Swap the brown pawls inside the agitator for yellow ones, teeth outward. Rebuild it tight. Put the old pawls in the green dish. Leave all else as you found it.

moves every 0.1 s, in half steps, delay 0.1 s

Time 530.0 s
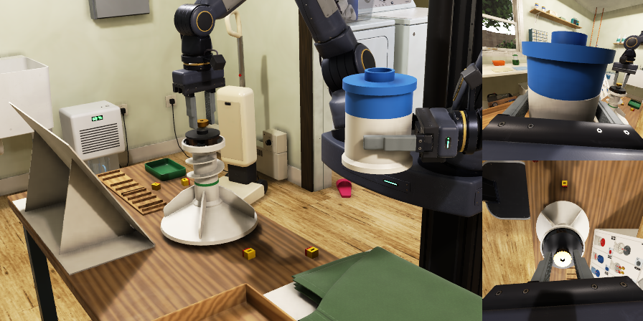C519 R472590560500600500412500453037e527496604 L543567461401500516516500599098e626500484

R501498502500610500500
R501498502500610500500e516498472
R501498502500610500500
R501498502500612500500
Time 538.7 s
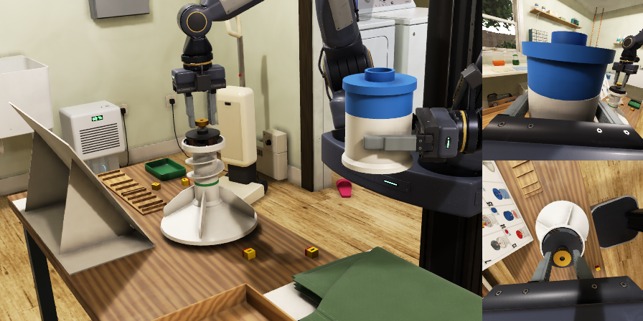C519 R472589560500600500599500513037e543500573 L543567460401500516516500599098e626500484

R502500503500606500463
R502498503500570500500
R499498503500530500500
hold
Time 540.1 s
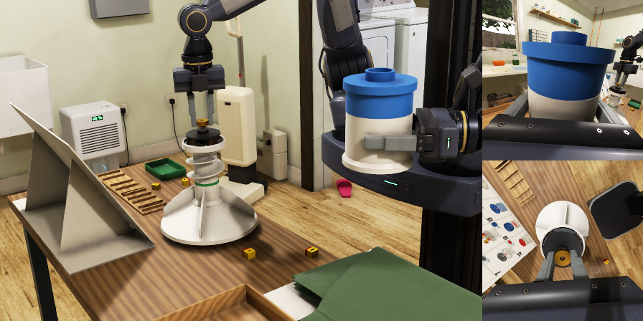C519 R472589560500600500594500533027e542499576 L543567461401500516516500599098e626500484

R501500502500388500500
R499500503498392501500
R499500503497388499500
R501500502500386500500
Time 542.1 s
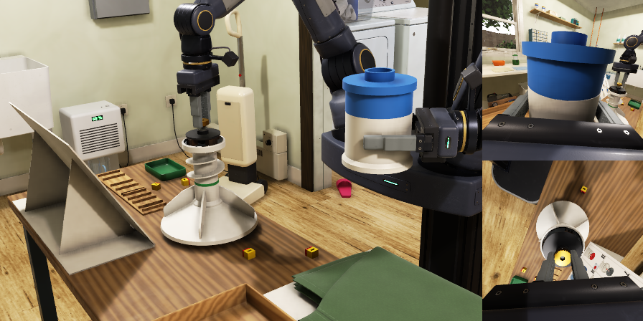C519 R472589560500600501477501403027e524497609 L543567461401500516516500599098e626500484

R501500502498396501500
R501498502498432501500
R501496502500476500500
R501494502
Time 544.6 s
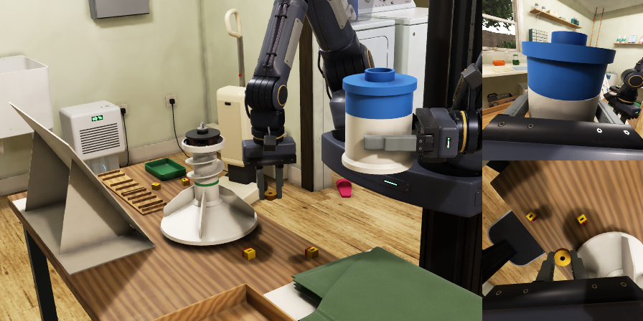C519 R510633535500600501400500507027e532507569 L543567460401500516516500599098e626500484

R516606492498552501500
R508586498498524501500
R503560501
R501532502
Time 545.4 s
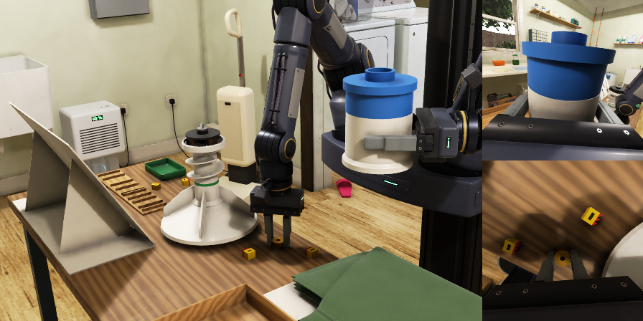C519 R513654534500600500405500531027e528521555 L543567460401500516516500599098e626500484

hold
hold
hold
hold
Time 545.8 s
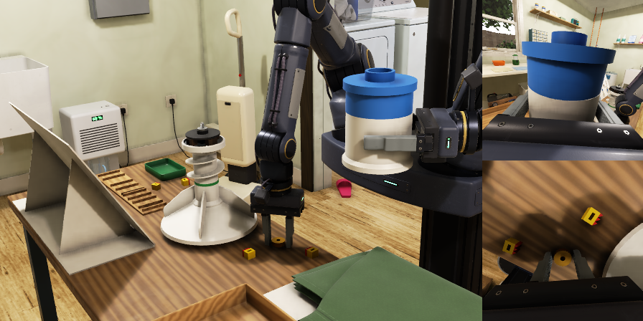C519 R513654534500600500405500531042e529522555 L543567460401500516516500599098e626500484

hold
R499494503
R499468503
R499440503
R495416508498494501500e529440541
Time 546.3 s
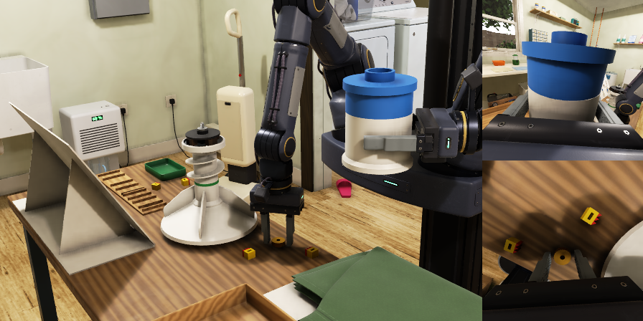C519 R512649534500600500405500532042e531517559 L543567460401500516516500599098e626500484

R487402510500488500500e529436555
R482388513500482500500
R479384515500480500500
R478384518500478500500
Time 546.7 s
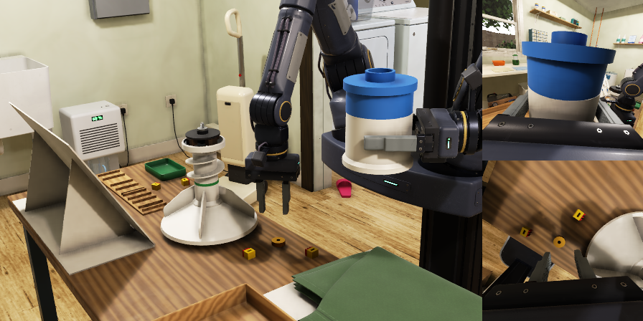C519 R510628536500600500402500522042e536502574 L543567460401500516516500599098e626500484

R475382517500478500500
R475380517502478499500
R474386518503478501500
R467394522501476502500
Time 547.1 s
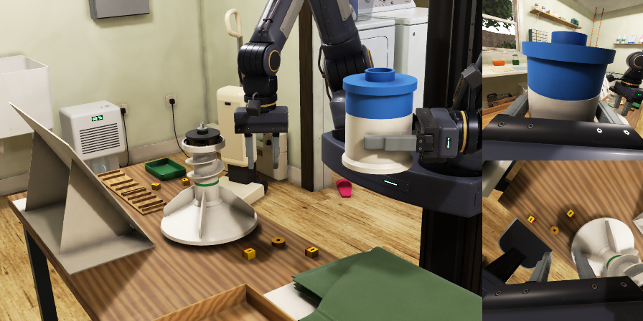C519 R504602539500600500400500506042e539494592 L543567460401500516516500599098e626500484

R458412530500478500500
R439436542500478500500
R422460552502476499500e481502523
R410482560502476499500
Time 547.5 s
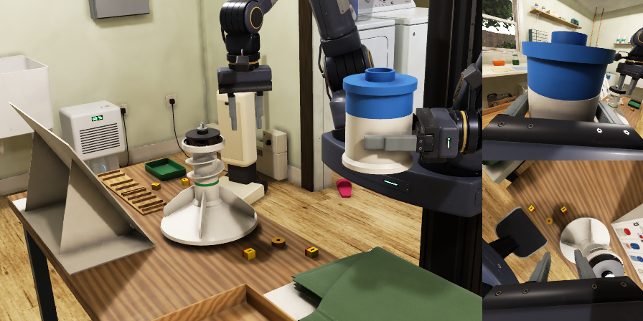C519 R493586546500600500401500488042e537492601 L543567460401500516516500599098e626500484

R406496562500476500500
R419504556501480502500
R441510541501486502500
R468524524498492501500
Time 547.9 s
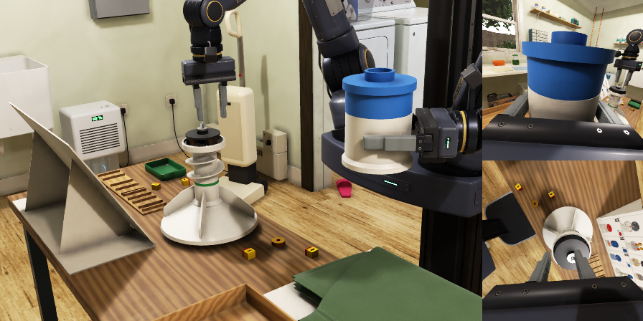C519 R475585558500600500404501473042e530495603 L543567461401500516516500599098e626500484

R489536509
R499538503
R501530502501500502460
R501516502501500502460
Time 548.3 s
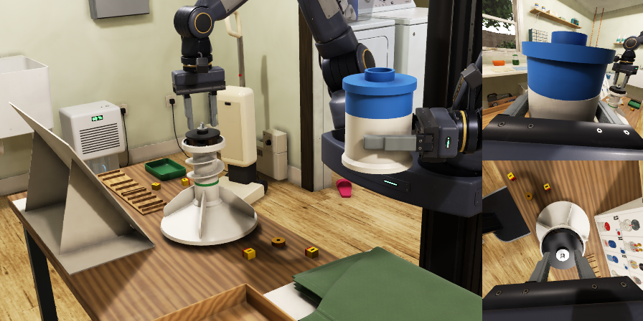C519 R472592560500600500404500471042e527496601 L543567461401500516516500599098e626500484

R501504502500500500460
hold
R501498502500500500469
hold
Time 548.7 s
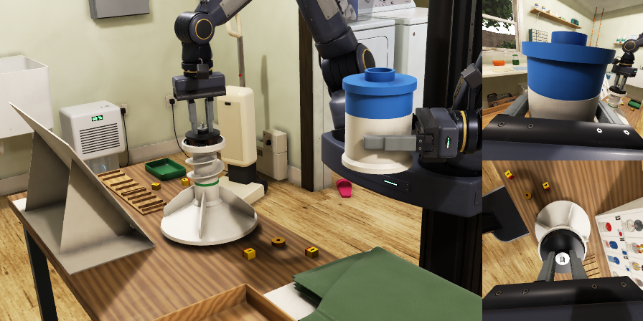C519 R472594560500600500404500470023e527496601 L543567461401500516516500599098e626500484

hold
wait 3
R502476503
R502452503
R502442503
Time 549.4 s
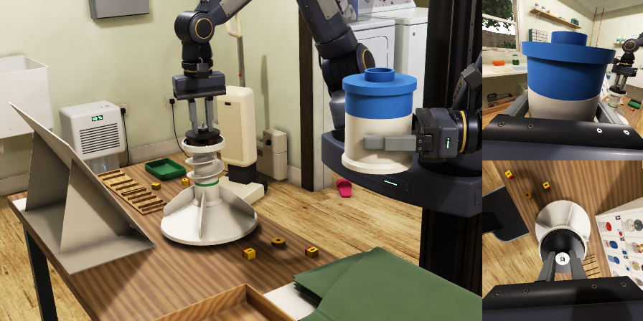C519 R472590560500600500404500471023e529495602 L543567460401500516516500599098e626500484

R499446505
R495464522
R488484542
R482500570
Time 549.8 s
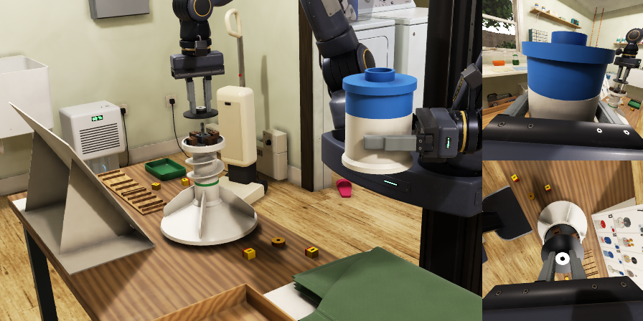C519 R471581563500600500404500470023e531494607 L543567460401500516516500599098e626500484

R474508588
R471516602e500498531
R471526607
R476544594
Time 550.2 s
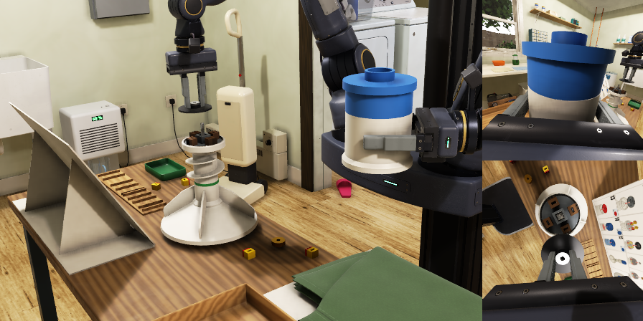C519 R466584582500600500404500470023e530494614 L543567461401500516516500599098e626500484

R480564575
R485586556
R488604542
R490612537
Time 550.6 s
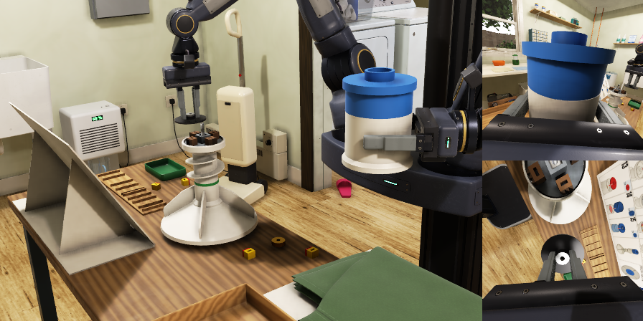C519 R461600597501600500404501471023e522498613 L543567461401500516516500599098e626500484

R491614536
R491614536
R491618536
R493616535e431564490
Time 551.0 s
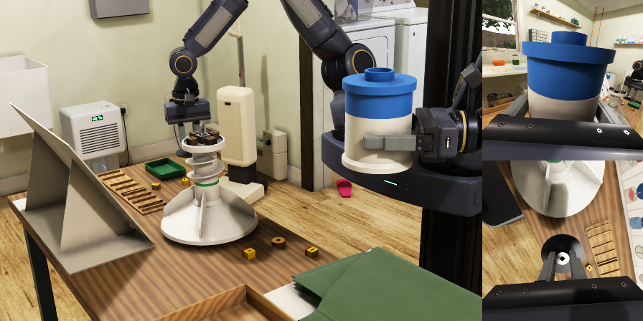C519 R459625604501600500404501470023e507509611 L543567461401500516516500599098e626500484

R493606530
R495590519
R501574509
R502550503
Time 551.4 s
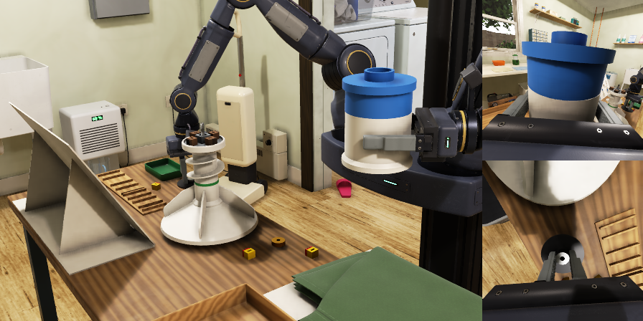C519 R458647609501600500404501471023e496522610 L543567461401500516516500599098e626500484

R500526500
R500510500
hold
hold
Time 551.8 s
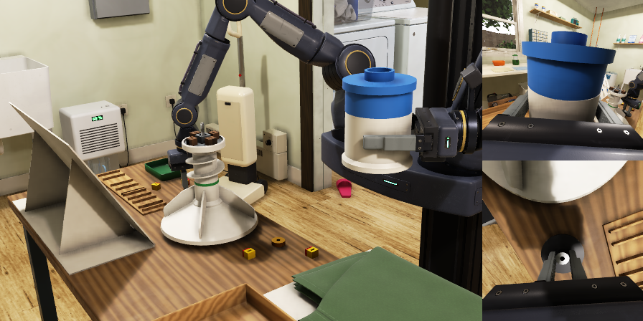C519 R458653609500600500404500470023e494525610 L543567461401500516516500599098e626500484

R503498501500500500515
hold
hold
hold
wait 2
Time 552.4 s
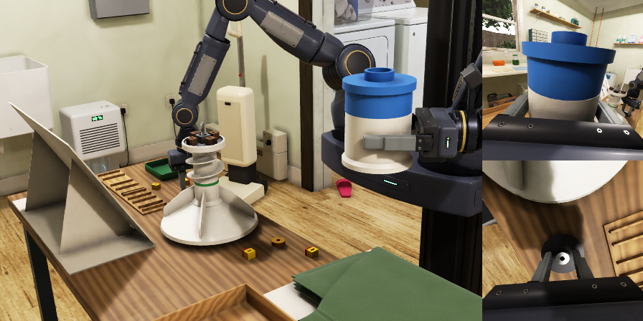C519 R458653609500600500404500470038e494525610 L543567461401500516516500599098e626500484

R501494502
R500468500
R501436497500502500500
R504410488500516500500
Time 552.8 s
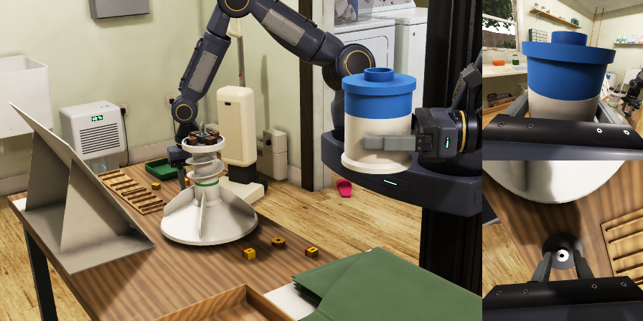C519 R458646609500600500404500471038e497520611 L543567461401500516516500599098e626500484

R508398479500530500500
R512388469500540500500e568434477
R512382467500546500500e573436477
R512382467500548500500
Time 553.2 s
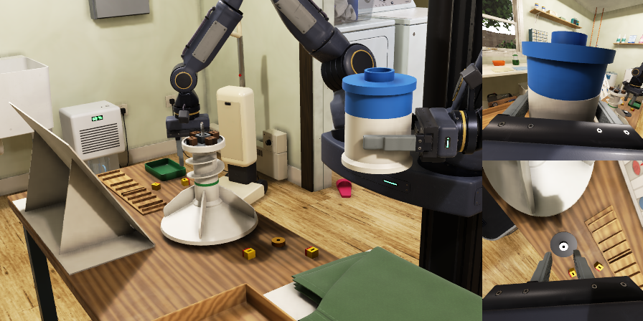C519 R460623603499600500400499498038e512505607 L543567461401500516516500599098e626500484

R511382465500548500500
R512382462499550498500
R516386460501550497500
R521404450502550499500
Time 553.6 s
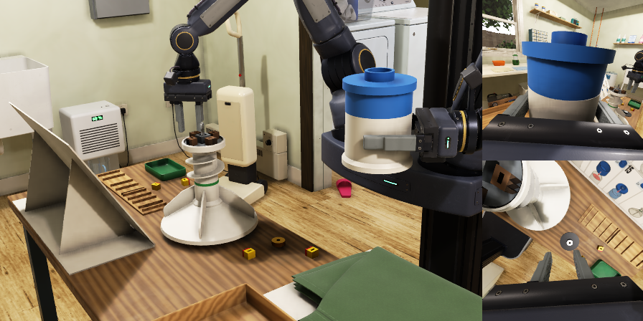C519 R462598595500600500406500534038e526496608 L543567461401500516516500599098e626500484

R532426436500550500500
R543454420500552500500e542486472
R552476408500554500500
R554492404499550498500
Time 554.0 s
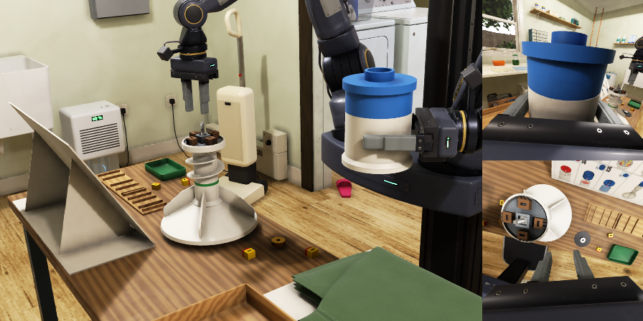C519 R471587578499600500426499567038e536492603 L543567461401500516516500599098e626500484

R550498413499544498500
R536508440500532500500
R522514468500518500500
R509510488
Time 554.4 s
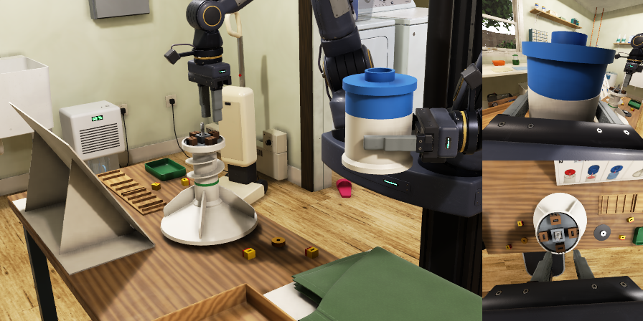C519 R478588564500600501444499583038e540492596 L543567460401500516516500599098e626500484

hold
hold
hold
R500512504500494500492
R499524505500488500500
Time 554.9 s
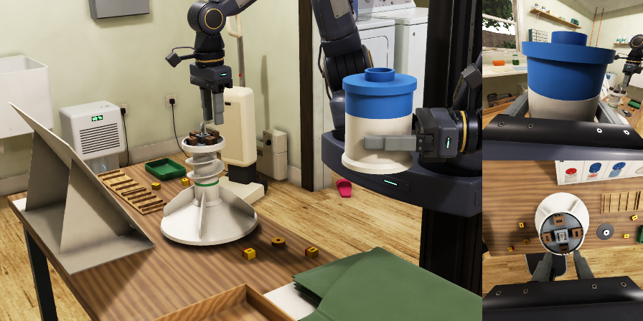C519 R479589564500600500444500583038e539492595 L543567461401500516516500599098e626500484

R497528507500488500500
R499524505498492501500
R502524503
R502522503
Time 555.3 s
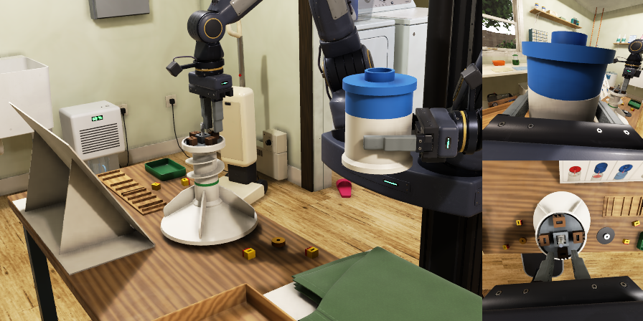C519 R478595564500600500438500578030e537494594 L543567460401500516516500599098e626500484

R501514502
hold
hold
R501498502500500500470
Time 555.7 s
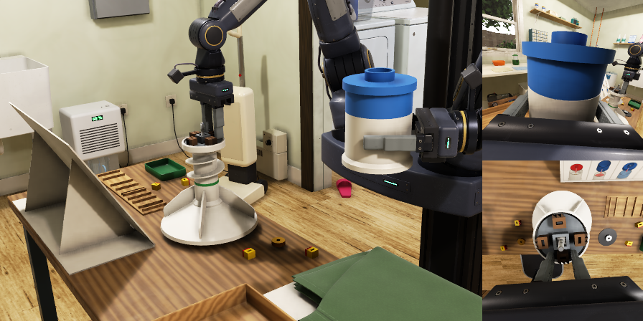C519 R478598564500600500438500579030e536494593 L543567461401500516516500599098e626500484

hold
hold
hold
hold
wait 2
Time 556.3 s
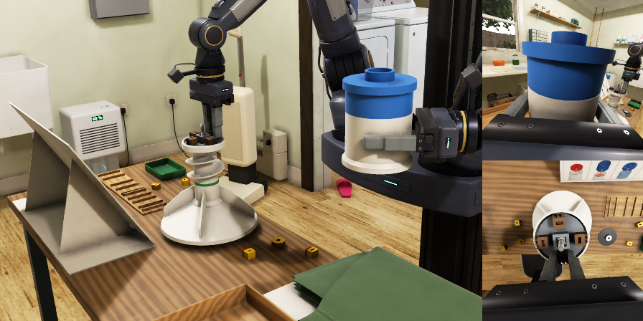C519 R478598564500600500438500579019e536494593 L543567460401500516516500599098e626500484

hold
R499474503e511496503
R499450505
R493450516
R482466532
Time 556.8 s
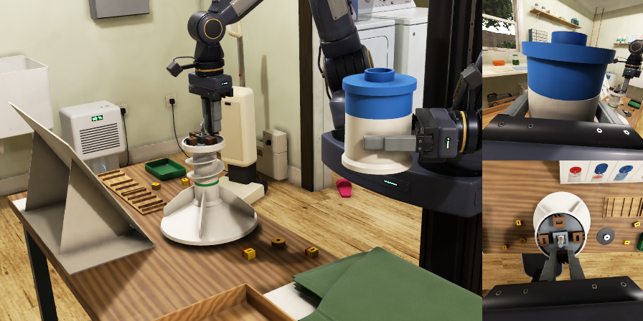C519 R478591565499600500438500578019e539492596 L543567460401500516516500599098e626500484

R462486561500502500500
R446500589499504498500
R437510604500504500500
R436516607500504500500
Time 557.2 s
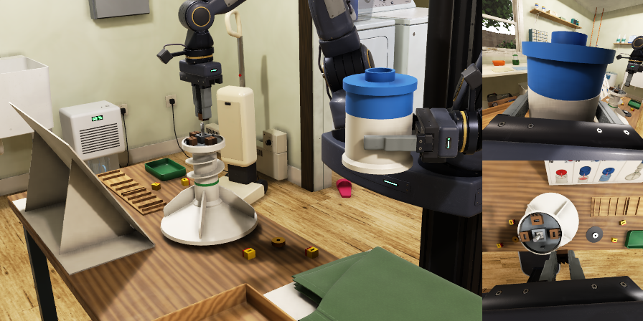C519 R469589579500600499440501580019e533494602 L543567460401500516516500599098e626500484

R445528606500504500500
R452542606e453522507
R458554608501502502500
R462560603501502502500
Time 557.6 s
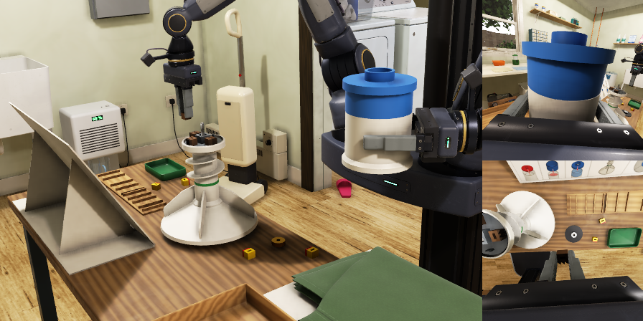C519 R457596602501600500441501581019e522498605 L543567461401500516516500599098e626500484

R463562604501504502500
R463562604
R465562603
R464564606501502502500
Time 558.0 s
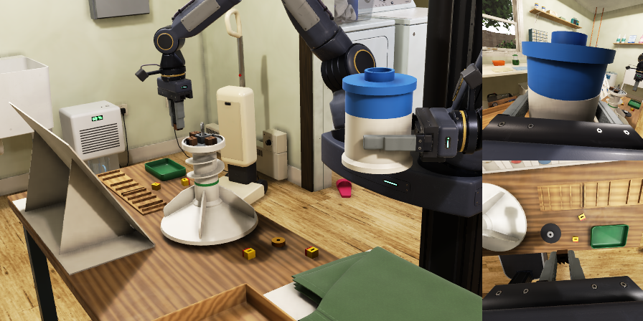C519 R448610624501600500443500582019e509508611 L543567461401500516516500599098e626500484

R464562602
R463564604501504502500
R463564604e442576547
R465564603498502501500e449582550
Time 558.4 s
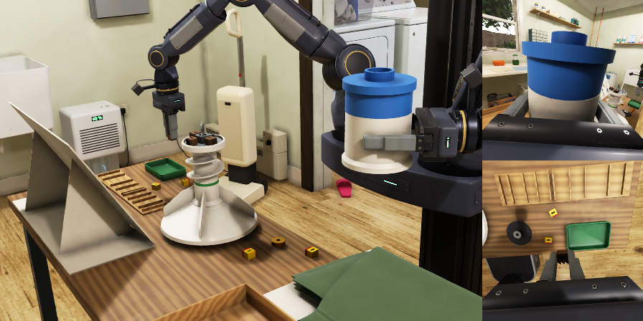C519 R440624647501600500445500583019e496522620 L543567461401500516516500599098e626500484

R468560590
R472558578501502502500
R484558547
R493556519
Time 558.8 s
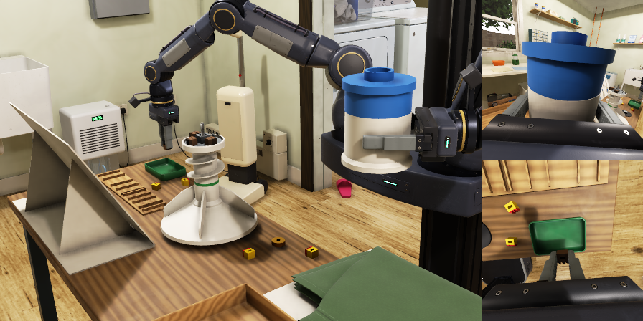C519 R434638665501600500445500584019e489538630 L543566461401500516516500599098e626500485

R499532503
R502508499
hold
hold
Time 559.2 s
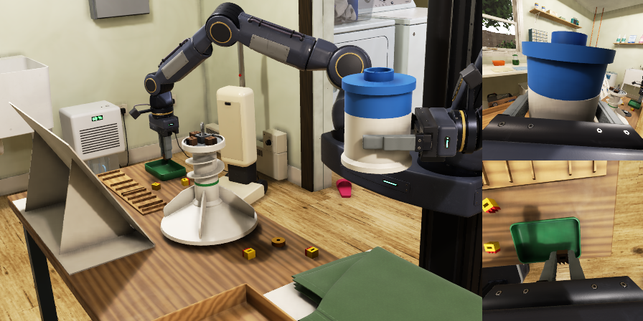C519 R433644666500600500445500584019e488541631 L543567461401500516516500599098e626500485

hold
hold
R501498497
hold
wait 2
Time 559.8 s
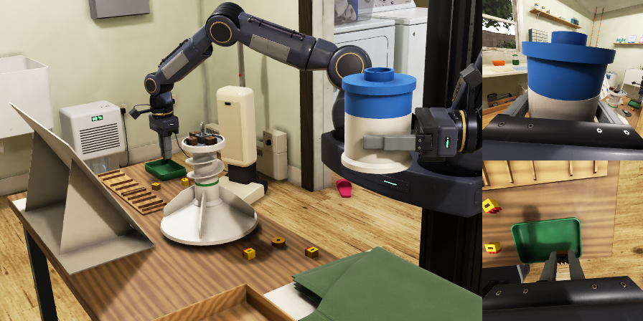C519 R433644666500600500445500584019e487541630 L543567461401500516516500599098e626500485

R503508501
R503520501
R502524499
R502520499
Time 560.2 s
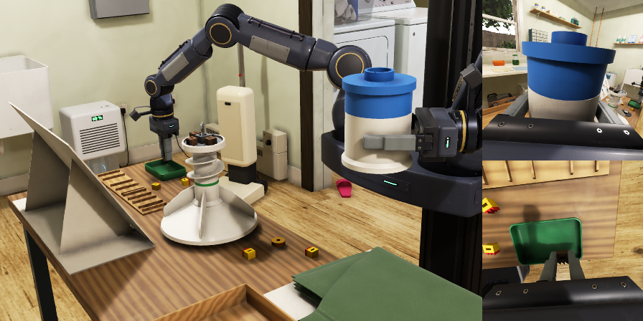C519 R433647666500600500445500584019e487543631 L543567461401500516516500599098e626500485

R503520501
R503518501498500501511
R503510501
R501502502500500500500
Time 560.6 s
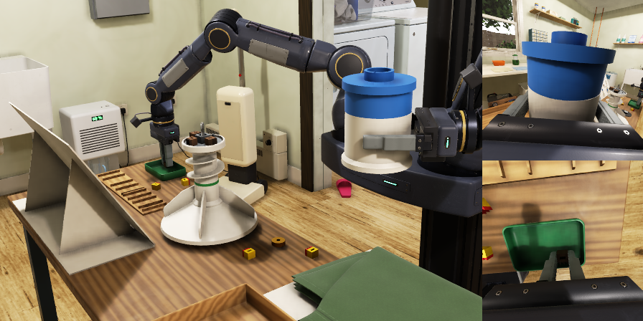C519 R433651666500600500445500584019e486546632 L543567461401500516516500599098e626500485

hold
R502498499
hold
hold
hold
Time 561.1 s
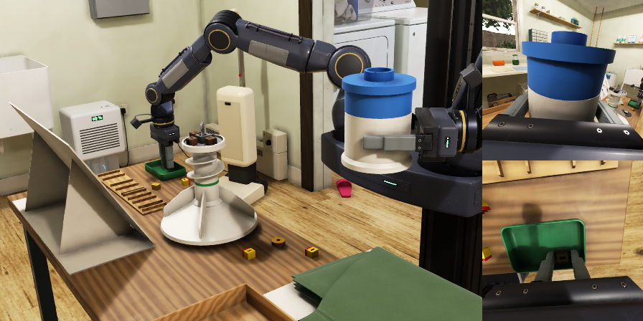C519 R433651666500600500445500584030e486546632 L543567461401500516516500599098e626500485

R502470499
R505442492
R514426468
R524426443
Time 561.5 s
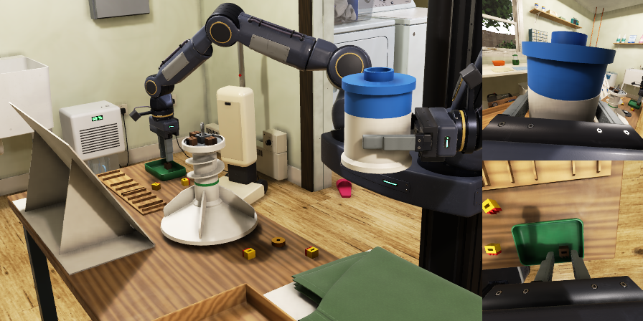C519 R434642663500600500445500584030e489537629 L543566461401500516516500599098e626500485

R531424420500498500500e533418443
R537422407
R539420402500498500500
R538422404
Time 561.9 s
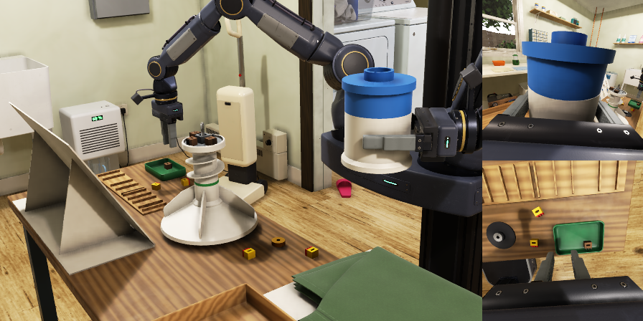C519 R441625644499600500444500583030e498519617 L543567461401500516516500599098e626500484

R537422403499498498500
R539422402
R539422402501498497500
R540420401502496499500e566450467
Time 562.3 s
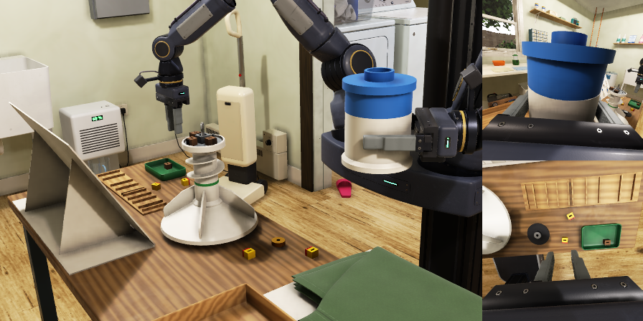C519 R449608623500600500443500582030e512505609 L543567461401500516516500599098e626500484

R538424404e565458472
R537424403499498498500e561464481
R536426401499498498500e554470486
R535432397e549476484
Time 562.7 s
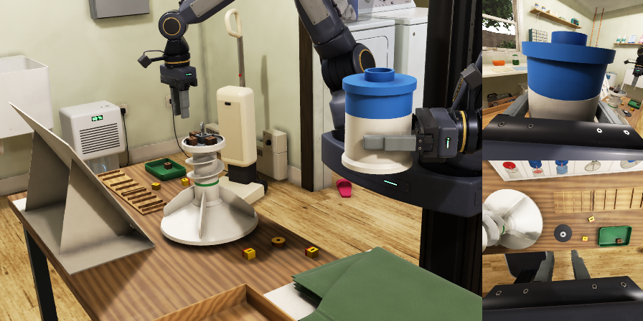C519 R457592601500600500442500581030e526496605 L543567461401500516516500599098e626500484

R533448393500498500500e537486475
R529464386499496498500e523494465
R525480379499496498500e512504451
R521492377500496500500e506510440
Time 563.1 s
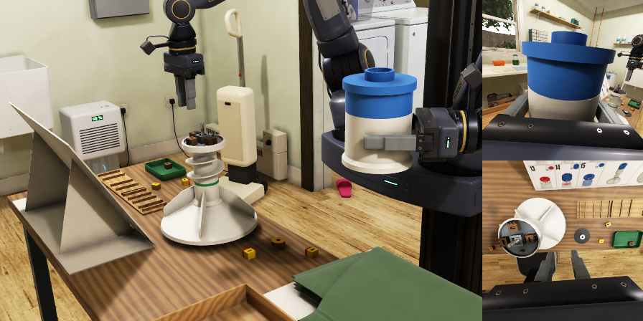C519 R463584577500600500440500580030e532495598 L543567461401500516516500599098e626500484

R520500387500496500500e502514442
R517504405e499516449
R512520439497498499500e496516463
R506538471
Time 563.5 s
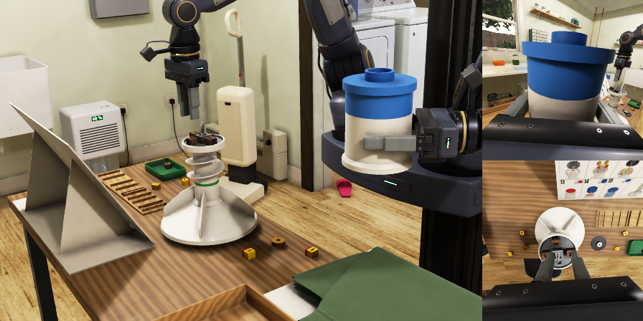C519 R466585556500600501438499579030e532498587 L543567460401500516516500599098e626500484

R503546493
R501544502
R499540503
R499530503500500500470
